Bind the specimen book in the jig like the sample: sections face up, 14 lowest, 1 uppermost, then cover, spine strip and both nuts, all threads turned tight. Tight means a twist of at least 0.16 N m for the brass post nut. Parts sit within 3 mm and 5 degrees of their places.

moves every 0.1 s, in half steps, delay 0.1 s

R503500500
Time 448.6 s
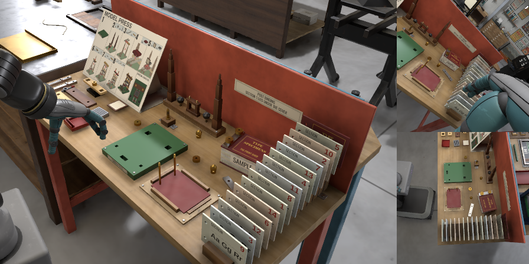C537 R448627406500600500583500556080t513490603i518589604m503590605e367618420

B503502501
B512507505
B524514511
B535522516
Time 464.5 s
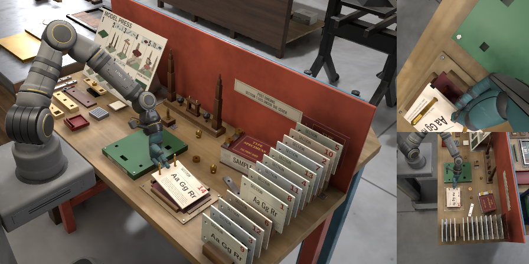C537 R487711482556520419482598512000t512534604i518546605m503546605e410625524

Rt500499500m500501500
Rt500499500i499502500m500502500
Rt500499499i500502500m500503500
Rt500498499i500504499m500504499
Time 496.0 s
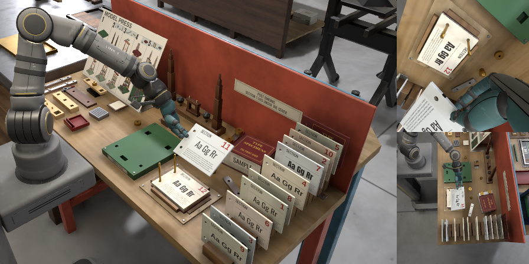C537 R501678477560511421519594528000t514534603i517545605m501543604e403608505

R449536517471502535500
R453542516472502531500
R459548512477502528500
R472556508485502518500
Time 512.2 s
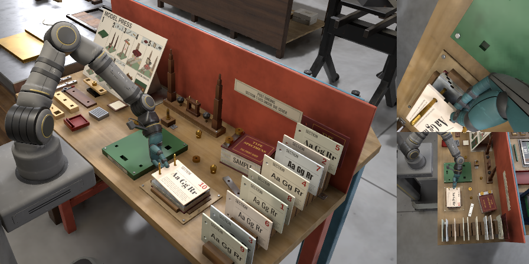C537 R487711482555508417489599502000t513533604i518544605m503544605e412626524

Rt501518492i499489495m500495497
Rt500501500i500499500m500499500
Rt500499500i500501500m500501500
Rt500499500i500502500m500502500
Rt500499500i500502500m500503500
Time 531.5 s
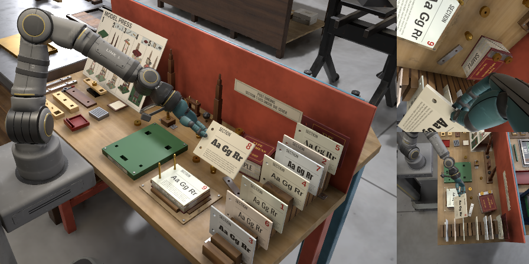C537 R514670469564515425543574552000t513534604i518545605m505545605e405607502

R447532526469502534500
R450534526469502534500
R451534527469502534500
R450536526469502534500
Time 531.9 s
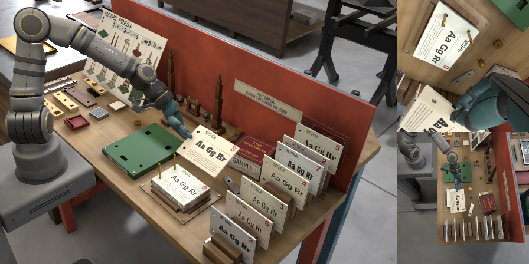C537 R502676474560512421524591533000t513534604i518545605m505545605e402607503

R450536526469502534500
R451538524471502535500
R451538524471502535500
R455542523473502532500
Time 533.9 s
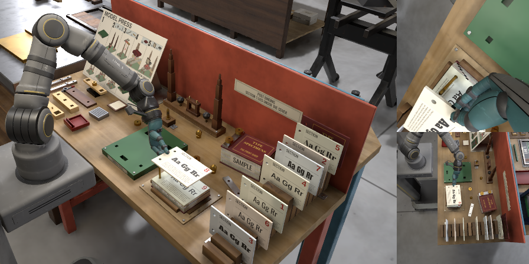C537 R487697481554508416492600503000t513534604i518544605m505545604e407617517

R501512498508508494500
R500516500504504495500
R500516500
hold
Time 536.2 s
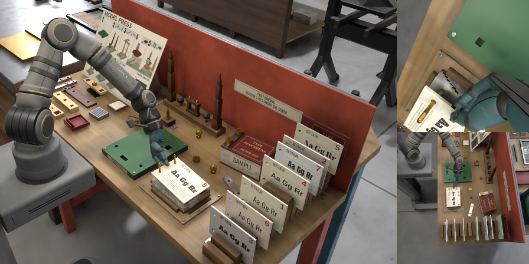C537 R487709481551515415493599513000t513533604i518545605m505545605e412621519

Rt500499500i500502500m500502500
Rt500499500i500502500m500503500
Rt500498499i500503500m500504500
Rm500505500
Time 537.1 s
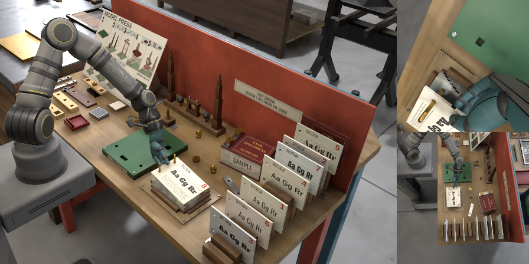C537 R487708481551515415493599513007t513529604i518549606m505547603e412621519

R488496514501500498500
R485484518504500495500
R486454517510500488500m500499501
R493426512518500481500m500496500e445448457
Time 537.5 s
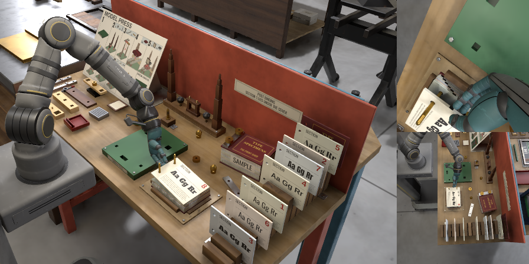C537 R485707483551515416494599514010t513529604i518550606m505554605e409620519

R507412504525500474500i500501500m500495499e444444443
R527414496527500471500t500499501m499498499
R559436489530500467500
R588458485530500467500
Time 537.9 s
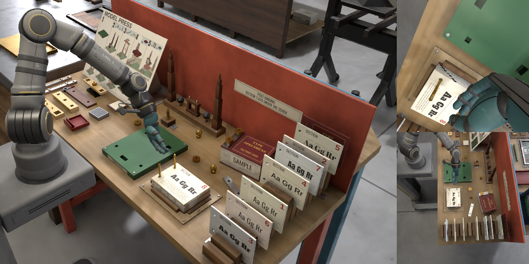C537 R486693485554519418508596527008t513529604i518550606m504550605e400611509

R609476482530498467500
R615484481531498469500
R619486479531496469500
R619488479531496469500
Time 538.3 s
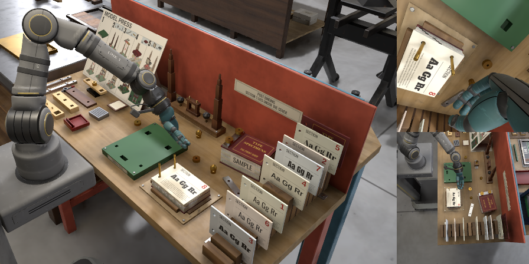C537 R503687482558523422526586545009t513528604i518550606m504550605e406610507

R619488479531496469500
R615490481533498467500
R604494485531498466500
R591498490529498465500
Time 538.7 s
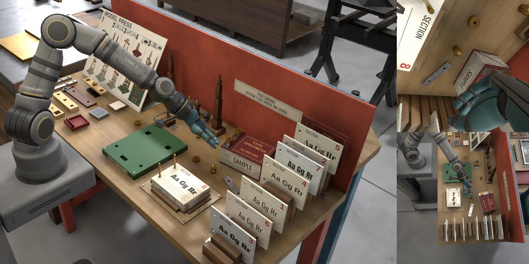C537 R524685479564526428540569560009t513528604i518550606m504550605e419613505

R579504496528500466500
R572506495528502466500
R568510497529502465500
R567510498529502465500
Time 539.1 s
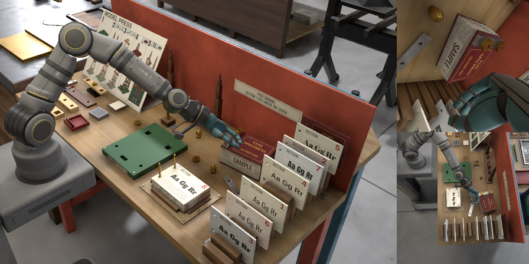C537 R540685477569525432553547571009t513528604i518550606m504550605e429620507

R567510498529502465500
R567510498528502466500
R565508497525502466500
R562508492523502470500
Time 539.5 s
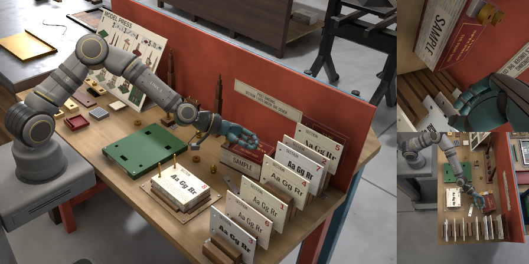C537 R552686477573521435562520576009t513528604i518550606m504550605e437630510

R557506482518500476500
R549504473513500485500
R537502471
R527500473
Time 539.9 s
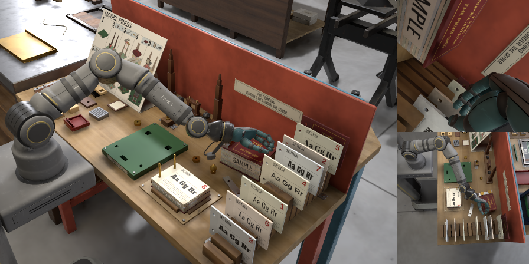C537 R564687474575518436565500576009t513528604i518550606m504550605e447641507

R518500481
R512500486
hold
hold
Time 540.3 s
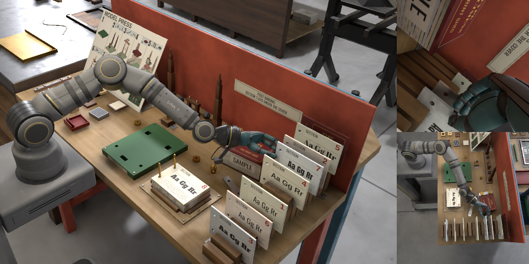C537 R567687470575518437565500576009t513528604i518550606m504550605e449642504

Rm500501501
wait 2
Rt500505500i500494500m500495500
hold
Rt500505500i499493500m500494500
Rt500502500
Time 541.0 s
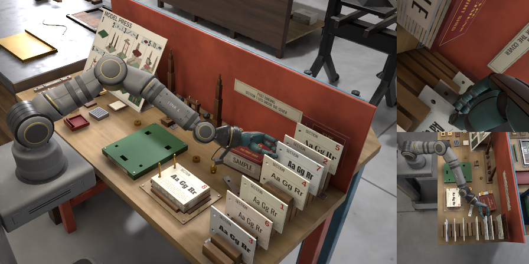C537 R567687470575517437564500576003t513531605i518547606m504547606e449642504

Rt501513495i499490496m500496498
Rt503526487i499483491m500493495
Rt505534479i498478486m501490493
Rt505533481
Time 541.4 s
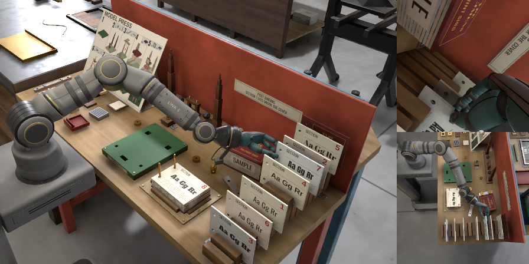C537 R567687470575517437564500576000t513533604i517544606m503545605e449642504

R500492500i499476487m500488494
R497480503
R495458506t504532481i498477487
R490432512
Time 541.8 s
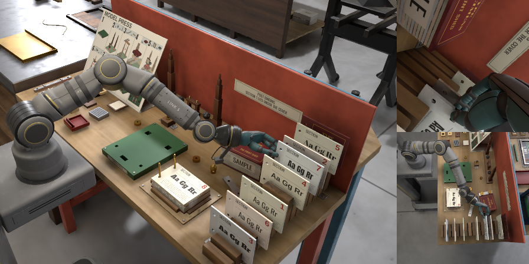C537 R567686470575518437564500576000t513534604i518544605m506545605e448641504

R483410517497500503500
R477396525493500505500
R470398530487500513500
R463406535479502522500
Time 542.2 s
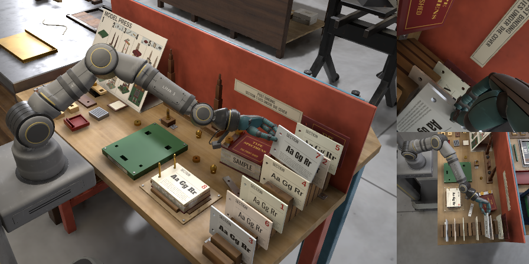C537 R564672473575518436564502577000t513534604i518544605m506545605e443631504

R450430529471502528500
R432460522467500530500
R416492510466500531500
R405514504466500531500
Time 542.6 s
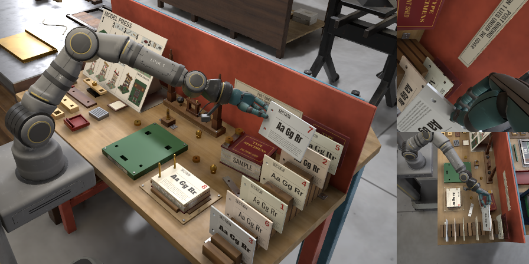C537 R555658478572518433563524574000t513534604i518544605m506545605e432618501

R401528500464500530500
R398532501464498530500m499487492
R399532499464500530500
R401532500466500531500
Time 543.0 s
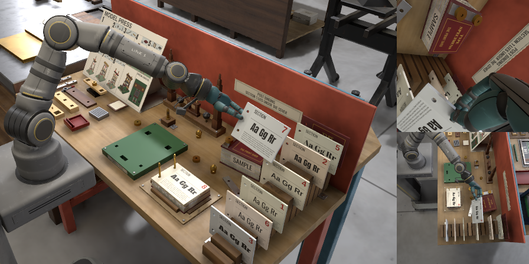C537 R538662479569517430555550567000t513534604i518544605m504545605e419611502

R406532500466502531500m502490494
R415534502467502533500
R425536503467504533500
R432538506469504534500
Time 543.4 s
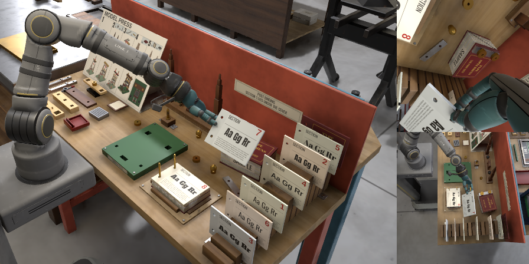C537 R520668479567515427543573554000t513533604i517544605m501544604e408608503

R435538506469506534500
R437538507469506534500
R438540506469506534500e493508518
R438540506469504534500e495510522
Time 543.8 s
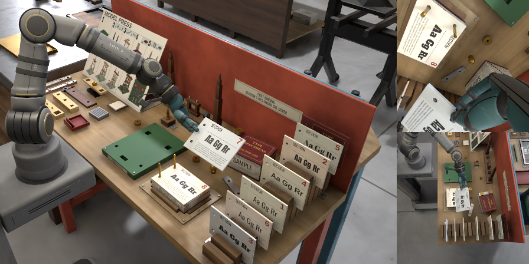C537 R508675480562513422527589537000t513533604i517544605m501544604e405608503

R437540507471504535500
R437538507471504535500
R441542505472506531500
R449546505474504528500
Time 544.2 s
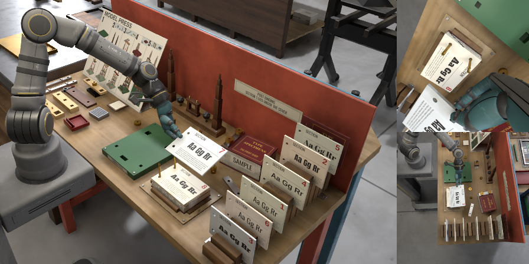C537 R496682481557511419507598518000t513533604i517544605m501544604e404609507

R461554504479504522500
R477558502488502514500
R490556499495502506500t503533481
R498542499
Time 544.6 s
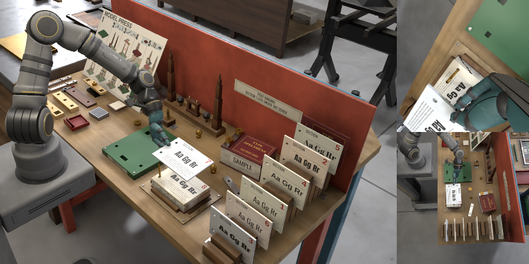C537 R488691482554507416493600504000t513533604i517544605m501544604e406614513

R498526499
hold
hold
R503500500
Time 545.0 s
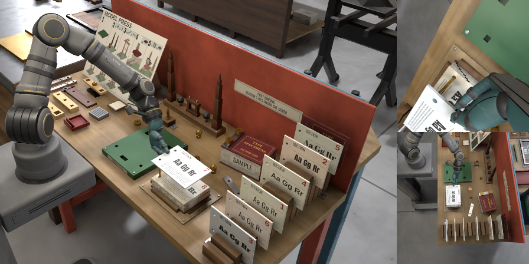C537 R487697482554507416492600504000t512533604i517544605m501544604e407617516

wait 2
R501502498499500502500
R498506499497500503500
R498510499
R500514500
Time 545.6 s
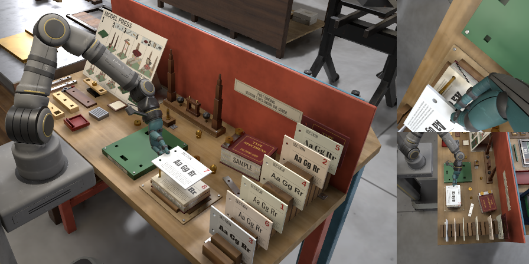C537 R487697481554508416491600503000t512533604i517544605m501544604e408617517

R501514498
R501514498
hold
hold
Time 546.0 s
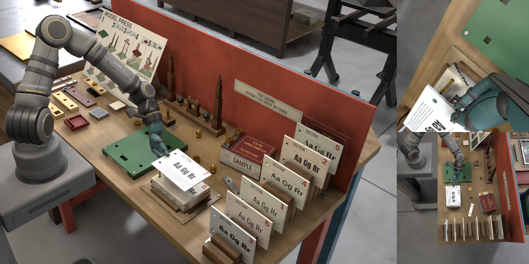C537 R487700481554507416491600503000t512533604i517544605m501544604e409619518

hold
R500516500503500503500
R500530500506500505500
R501538498506500505500t502533480m503490494
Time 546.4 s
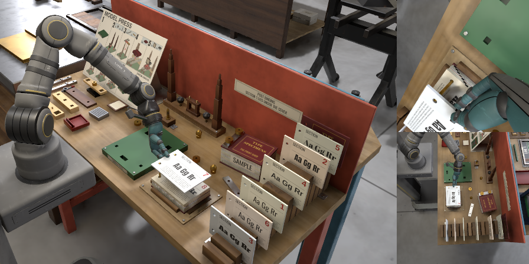C537 R487701481554508416490599503000t512533604i517544605m501544604e409619518

R501532498505500504500
R501520498
hold
R500502500502500501500
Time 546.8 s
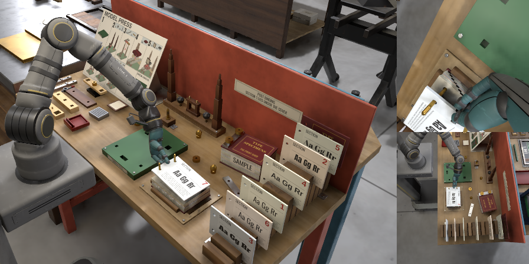C537 R487707481553512416488599506000t511533604i517544605m501545605e412621519

hold
hold
Rt502526487i499483491m503490495
Rt500509497i500494498m501497499
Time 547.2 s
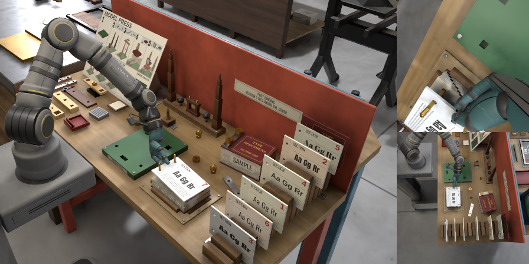C537 R487707481553513416487599507000t511533604i517544605m501545605e412621519

Rt500499500i500501500m500501500
Rt500499500i500501500m499501500
Rt500499500i500502500m499502500
Rt500499500i500502500m499503500
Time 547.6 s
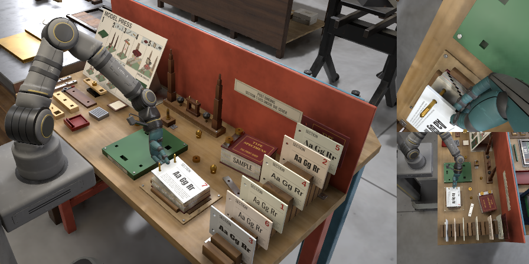C537 R487707481553513416487599507002t511531605i517546606m501545605e412621519

Rt500497500i500503500m499505500
Rt500497499m499505500
Rt500499499m499506500
Rm499506501
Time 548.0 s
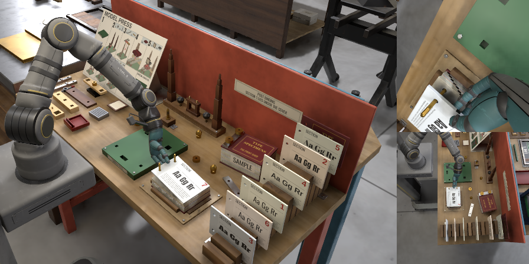C537 R487707481553513416487599507007t511528604i517549606m501546603e412621519

Rm499507502
R499502502
R495500506m498508503
R488496514501500498500
R486488517504500495500
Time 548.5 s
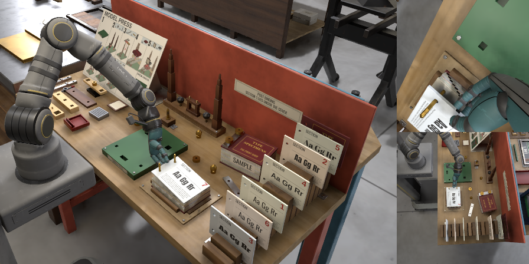C537 R486707482553513416487599507009t511529604i517549606m500551604e412621519

R486464517510500488500m500499500e462474484
R491440511517500480500m501496499e449456465
R499422502523500475500i500501499m502496499e444444445
R509418492527500471500t501500501i500501500m503498500
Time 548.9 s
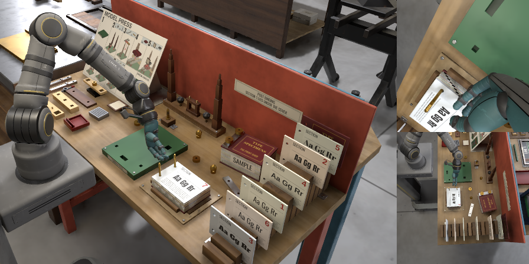C537 R484700485555514417496599514009t511529604i517549606m500552605e405616516

R526434475530500470500i500501500
R546456460531498469500
R562474448530498470500t501500500m501500500
R570482441530498470500
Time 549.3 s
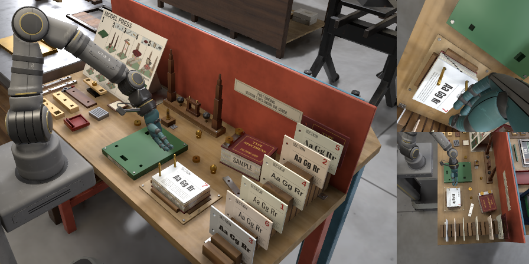C537 R489689480558519421514593533009t512528604i517550605m502551605e399608505

R574484437530496470500
R575486435531496469500
R575486435531496469500
R574488437531496469500
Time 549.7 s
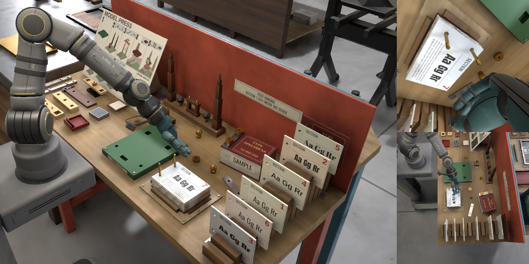C537 R502686469563523426530581550009t512528604i517550605m503551605e404607503

R566494440531496469500
R555504447531498469500
R540514455530500467500
R530522460530504467500
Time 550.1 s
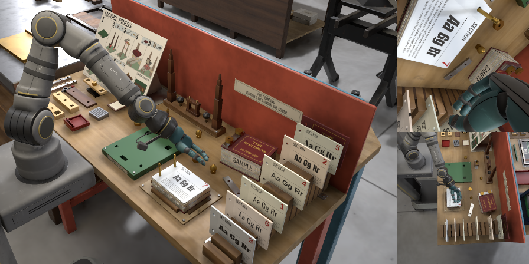C537 R514686459569524432543562565009t512528604i517550605m503551605e414609502

R524526462527504468500
R521528463528504469500
R519528464530504467500
R519526464530504467500
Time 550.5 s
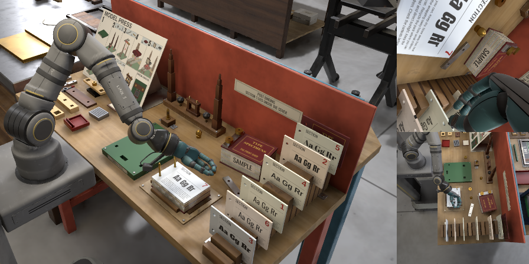C537 R518690452572522434555540573009t512528604i517550605m503551605e425617506

R519526464528504466500
R521526463527504468500
R522528464527504471500
R524530462523504475500
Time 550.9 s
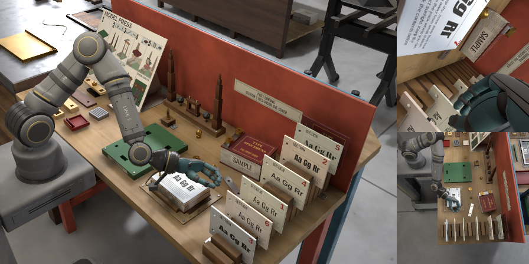C537 R522695445574519435563514576009t512528604i517550605m503551605e438625503

R525530464515502482500
R527528465509500489500
R527518471
R523510475
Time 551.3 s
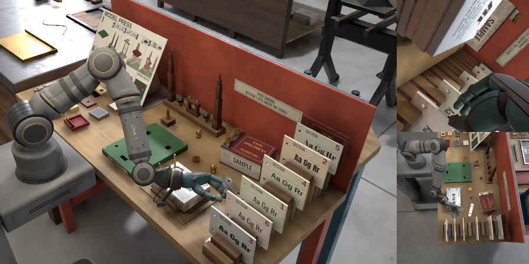C537 R527700439575517436565500576009t512528604i517550605m503551605e447633498

R517504483
R512500489
R507500495
hold
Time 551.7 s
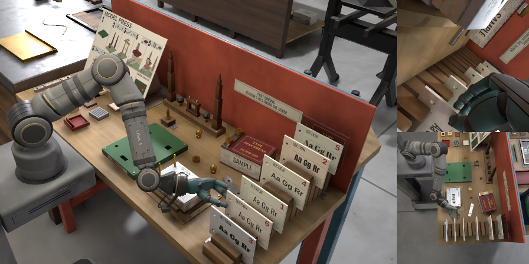C537 R530701436575517436565500576009t512528604i517550605m503551605e450636495

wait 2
Rt500504500i500495500m500495500
hold
Rt500504500i500494500m500495500
Rt500504500i500494500m500495500
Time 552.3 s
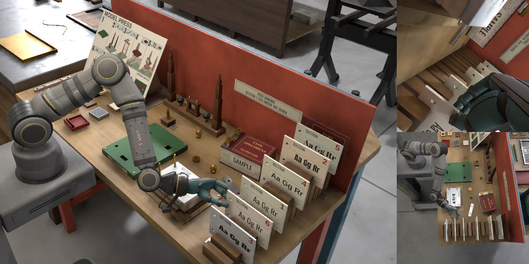C537 R530701436575517436565500576004t513531604i517547606m503547605e450637495

R499492502t501505498i500495498m501498499
R497480503t502519492i499488494m501495497
R495458506t504531483i498481489m501492494
R490432512t505533481i498478488m501490494
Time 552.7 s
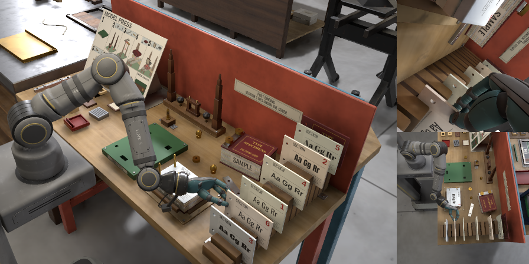C537 R529700436575517436565500576000t513532604i518544605m504545605e450635495

R485412518497500503500i498478488m501489494
R479400525492500506500
R476404529486500514500
R473412532479502522500m496488493
